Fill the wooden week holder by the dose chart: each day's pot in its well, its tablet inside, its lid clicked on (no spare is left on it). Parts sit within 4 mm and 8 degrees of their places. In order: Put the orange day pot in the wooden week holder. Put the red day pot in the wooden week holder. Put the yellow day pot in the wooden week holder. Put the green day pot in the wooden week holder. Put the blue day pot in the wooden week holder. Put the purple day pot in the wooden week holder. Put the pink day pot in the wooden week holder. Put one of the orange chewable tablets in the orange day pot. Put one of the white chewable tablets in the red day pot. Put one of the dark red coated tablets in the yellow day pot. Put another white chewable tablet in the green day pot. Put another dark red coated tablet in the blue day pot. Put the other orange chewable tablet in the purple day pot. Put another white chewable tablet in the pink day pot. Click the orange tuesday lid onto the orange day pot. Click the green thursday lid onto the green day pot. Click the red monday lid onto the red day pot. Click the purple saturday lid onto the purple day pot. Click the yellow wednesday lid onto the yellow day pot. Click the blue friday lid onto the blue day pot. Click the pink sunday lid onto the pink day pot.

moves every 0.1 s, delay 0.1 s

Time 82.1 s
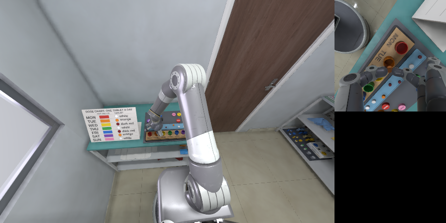C549 R477711375495600507439491578009t500481658i530605672m500514660r470600673e518557335

hold
hold
R499508500497500498500
R498515499494500496500
R497516500495500496500
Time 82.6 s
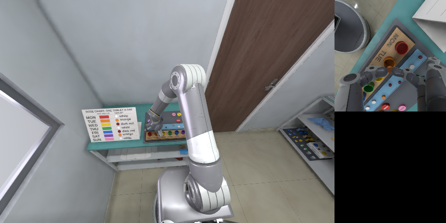C549 R477712375496600505438493578009t500481658i530605672m500514660r470600673e517558337

R498512500497500498500t500503499i500505497m500495498
R500507499499500499500t500501499i500502499m500498499
R501504500t500499500i500500501m500501500
Rt500497500m500502500
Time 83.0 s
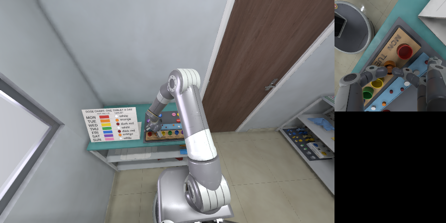C549 R476718375500600500438500579009t500481658i530607671m500514660r470600673e515564341

Rt500496500i500499501m500504500
Rt500495500i500498502m500506500
Rt500494501i500510493m500509501r500512494
R500499500t500494501i500514490m500508501r500518489
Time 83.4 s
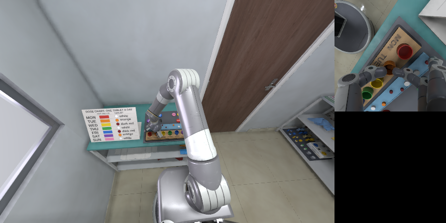C549 R476718375500600500438500579014t500479657i530605672m500516659r470600673e515564341

R501496500i500512491m500506501r500519488
R502492501t500498500i500508494m500503500r500513490
R504488503t500502500i500506495m500499500r500508494
R508488506i500508493m500498500r500503497
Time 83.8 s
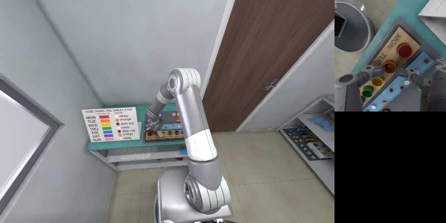C549 R477716375500600500438500579027t500474658i530617664m500524660r470621660e516563340

R512489509r500505496
R512492510
R510495509t500501500m500499500
R506498505
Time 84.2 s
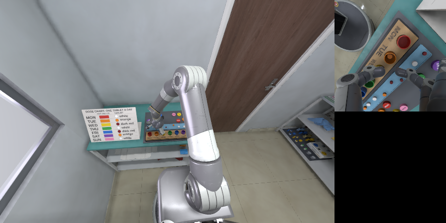C549 R481711378500600500438500579023t500476658i530624658m500522660r470623658e521560339

hold
hold
R500502503501499500500t500497500m500503500
R500504507501497501500
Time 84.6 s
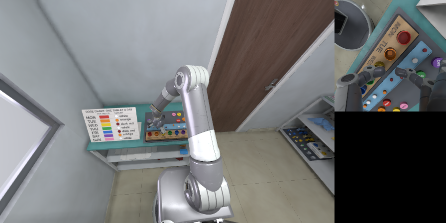C549 R483711380500600500438500579022t500476658i530624657m500521660r470625657e522560339

R499506513501494501500
R498508520502491502500
R497510524502489502500
R498511526503488503500
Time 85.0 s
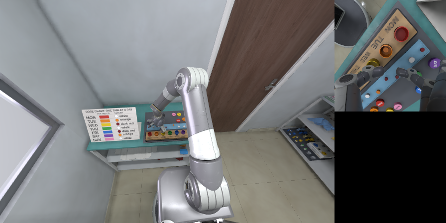C549 R482713386498600502431497573027t500474658i530624657m500524660r470625657e523564342

R498511525503489503500
R498509521502490502500
R499506515502493502500
R499503509502496502500
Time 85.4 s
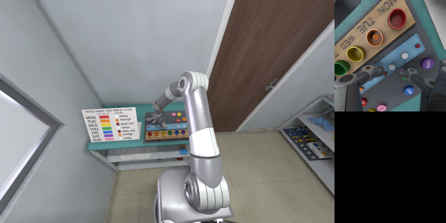C549 R481718396494600504420493560027t500473658i530624657m500524660r470625657e527572348

R499501504501498501500
hold
hold
R501500500
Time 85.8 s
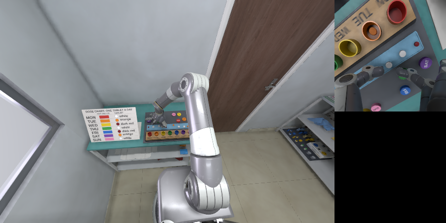C549 R481719399492600505418491556027t500473658i530624657m500524660r470625657e528574349

hold
hold
hold
R500500500500499500500
R500500500500498500500
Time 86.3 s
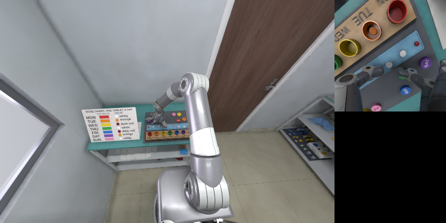C549 R481719399492600505418491556027t500473658i530624657m500524660r470625657e528574349

R501500500500497500500
R501500500500497500500
hold
hold
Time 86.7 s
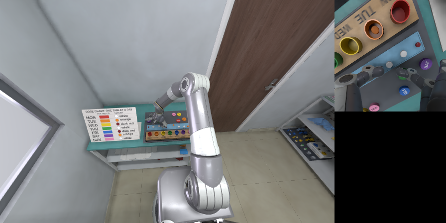C549 R481719399492600505415491553027t500473658i530624657m500524660r470625657e529574349

hold
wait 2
R500506500
R499513500t500506500m500496500
R499515500t500507500m500495500
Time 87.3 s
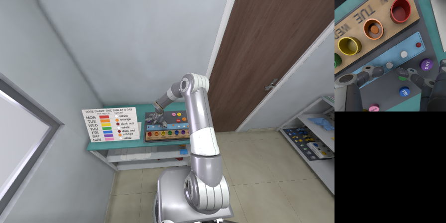C549 R481721399492600505416491553027t500473658i530624657m500524660r470625657e529575350

R500512500m500495500
R500506500m500495500
R500503500t500503500m500495500
R500501500m500495500
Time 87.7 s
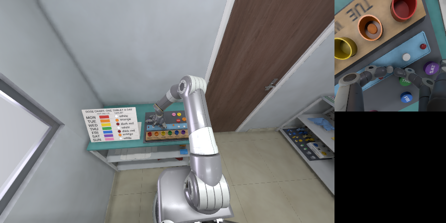C549 R481725399492600505415491553015t500480658i530624657m500518660r470625657e528578351

Rt500503500m500495500
Rt500500499m500498499r500499501
Rt500501498i500494505m500495497r500495504
R500500500i500493506r500493506
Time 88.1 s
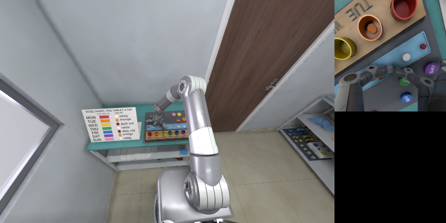C549 R481725399492600505415491553012t500481659i530624657m500516661r470625657e528578351

R500495500t500504498i500493506m500494497r500493506
R500488499i500492506r500492506
R497480495500503500500i500492506r500492506
R493475491500505500500i500492506r500492506
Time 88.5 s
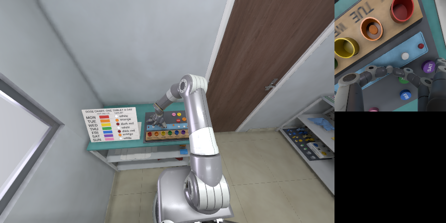C549 R481722398492600505416491553012t500480658i530615665m500516660r470615665e528577350

R488474484500508500500i500492505r500492505e494478486
R485477479499511500500
R483486476499513500500
R481495475500514499500i500495502r500495502
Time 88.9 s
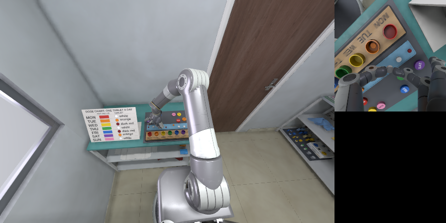C549 R475711391493600506425490565012t500480658i530606671m500516660r470606671e525566344

R480499474500514499500i500495503r500495503
R481499474500514500500
R484500476499513500500
R485500481499511500500
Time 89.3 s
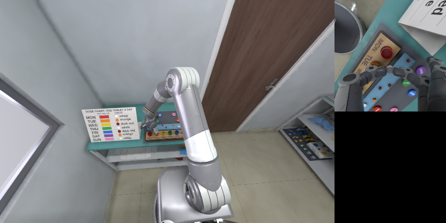C549 R467711380495600507441491580012t500480658i530601673m500516660r470602673e514561338

R489500486500507500500
R494500491500504500500
hold
hold
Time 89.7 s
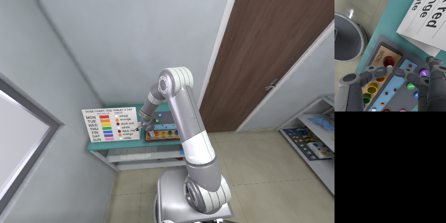C549 R462711374495600508449491586012t500480658i530601674m500516660r470601674e507559334

R500500500500500500500
hold
hold
hold
